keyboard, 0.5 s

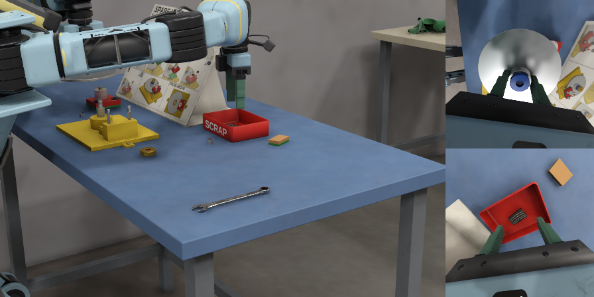R 22 448 1759, 0 100 -1, 27 -1 -96, 69. L -383 400 1958, 0 100 0, 84 0 54, 44. Base. Camera 533, -1 31 95, 100 2 0

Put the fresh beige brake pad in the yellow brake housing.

R> d32 r5 s25 e58 L> x10
